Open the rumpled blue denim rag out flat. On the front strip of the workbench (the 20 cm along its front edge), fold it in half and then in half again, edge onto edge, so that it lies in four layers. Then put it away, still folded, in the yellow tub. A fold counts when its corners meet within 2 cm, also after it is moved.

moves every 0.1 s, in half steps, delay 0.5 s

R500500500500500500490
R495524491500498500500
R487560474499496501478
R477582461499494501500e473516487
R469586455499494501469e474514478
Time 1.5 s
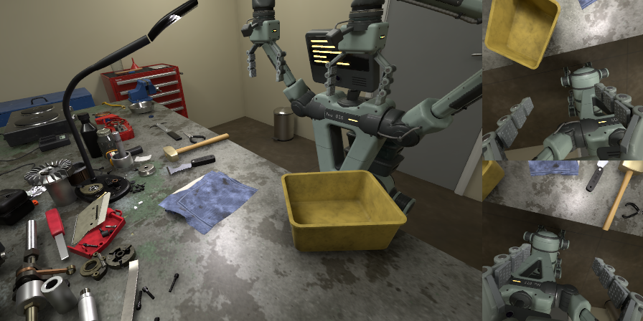C530 R518540450500600500441500581116e521510529 L566546394500600500441500581116e641517373

R462586448499494501500e470518468
R453584442499492501479e467520457
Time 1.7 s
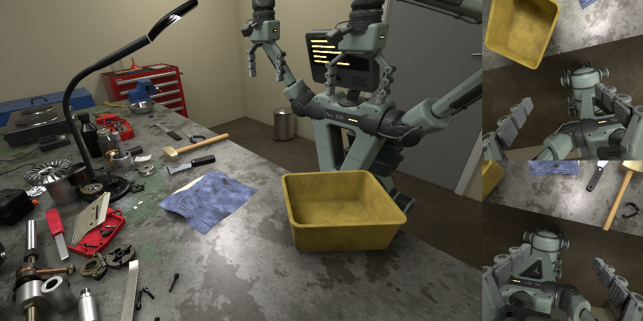C530 R518541450500600500441500580116e521510529 L566545394500600500441500581116e641518373

R442580433497492503500e466524447
R434572425497492503480e468528437
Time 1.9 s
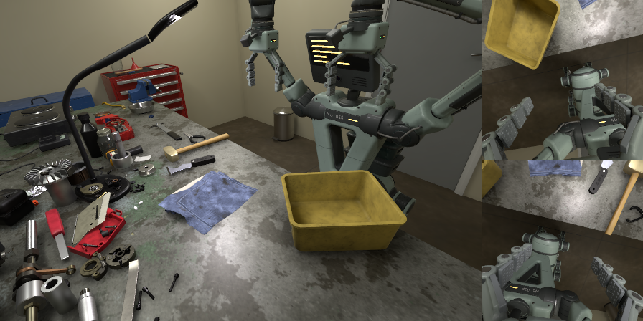C530 R516549446499600499439500579108e519512528 L566546394500600500441500581116e642518373

R427564420497492503500e469530427
R420558419497492503500e472534424
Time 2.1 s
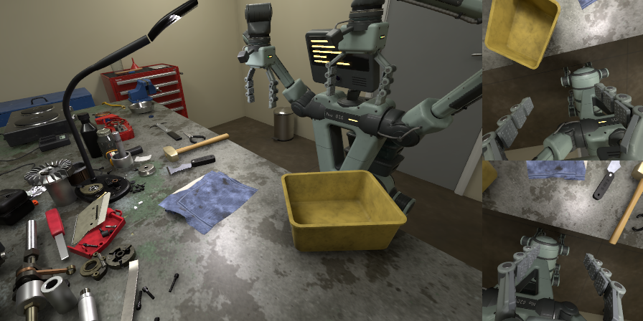C530 R513558441499600499437500578083e516514526 L566545394500600500441500581116e642517373

R417548419496494504500e477538420
R417538419496494504500e482542417
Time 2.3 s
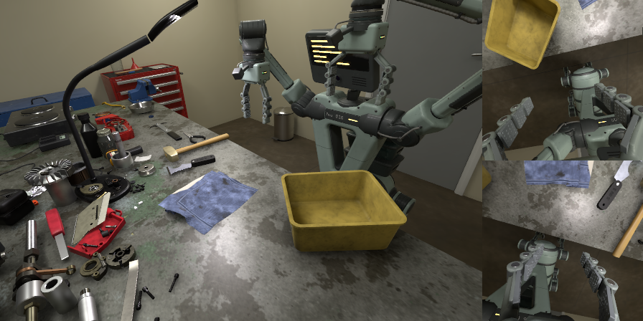C530 R507568434499600499435500576071e512516521 L566545394500600500441500581116e642517373

R420528422497492503500e490544413
R420522424497492503500e497546412
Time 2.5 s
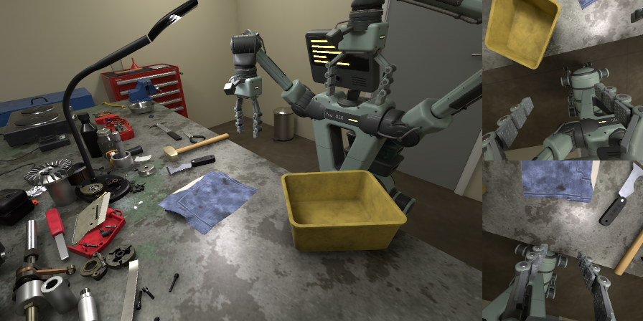C530 R500575426498600498433500574058e509519513 L566546394500600500441500581116e642518373

R424516429496494504500
R427510432496494504500
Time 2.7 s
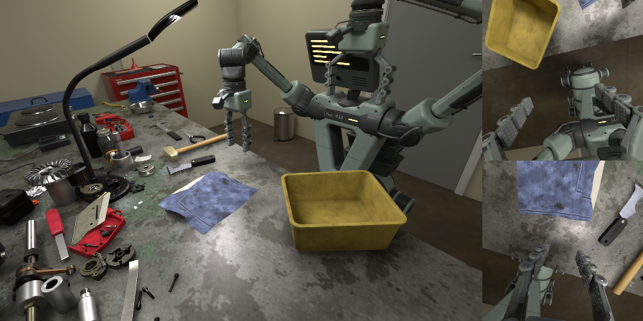C530 R491582417498600498430500572057e505523505 L566545394500600500441500581116e642517373

R446506452
R477502478
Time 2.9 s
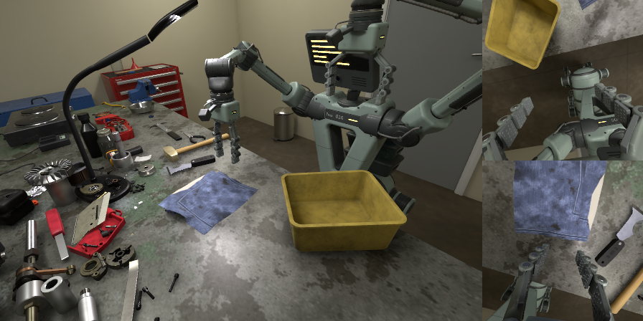C530 R482585408497600497429500570057e503527495 L566545394500600500441500581116e642518373

hold
hold
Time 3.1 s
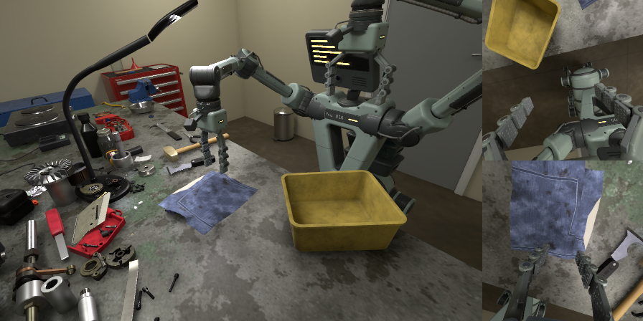C530 R473588400497600496427500568057e503533485 L566545394500600500441500581116e642517373

hold
R497500500
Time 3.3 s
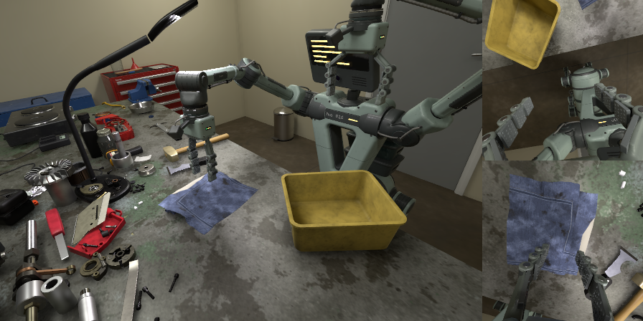C530 R466589393497600495425501566057e504539474 L566546394500600500441500581116e642517373

R494502497
R486510485
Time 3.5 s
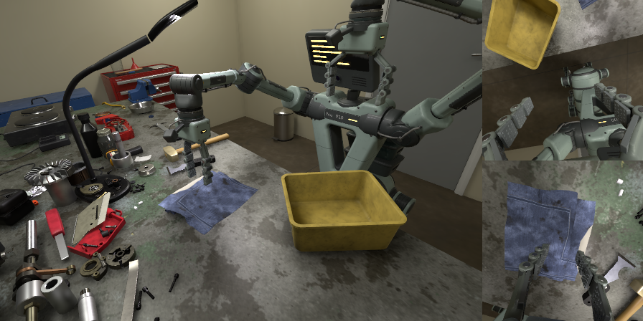C530 R465589392496600495425501566057e505543470 L566546394500600500441500581116e642517373

R479522475
R484536480
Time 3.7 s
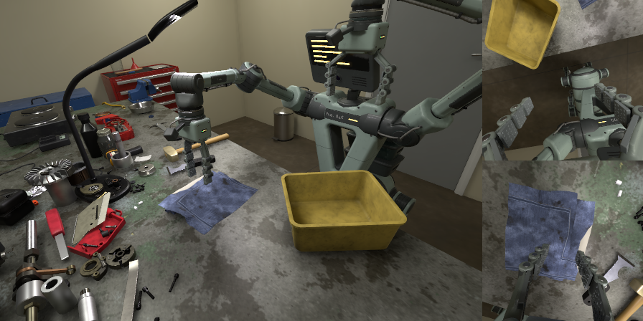C530 R465589392496600495425500566057e505542470 L566545394500600500441500581116e642517373

R492544491
R496536498
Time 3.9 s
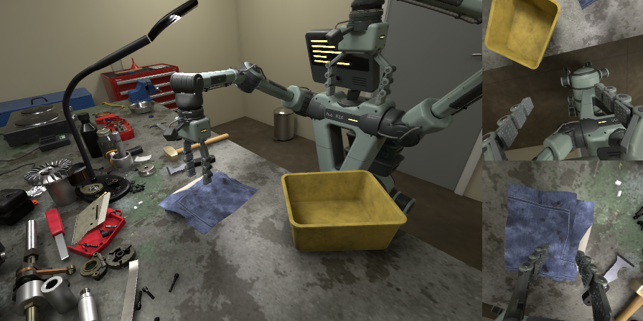C530 R464589392495600494425500566057e505542470 L566545394500600500441500581116e642517373

R499528499500498500500
R501522499
